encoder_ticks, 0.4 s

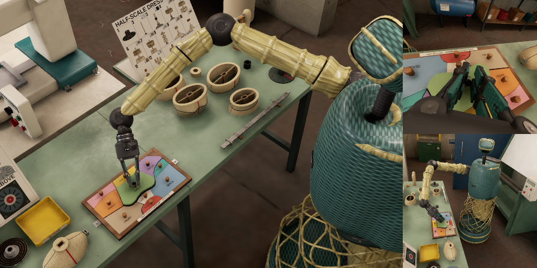R joints 107 17 47 76 1 -56 76, 814 95 821, -31 72 -62, 92 40 1, 14. Torso joints 520. Camera 385 977 2176, 13 -64 -76, -99 -17 -2
3266,2236,2580,2907,2054,1410,2908,14,520

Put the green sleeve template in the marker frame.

3258,2235,2578,2904,2054,1413,2902,0,520
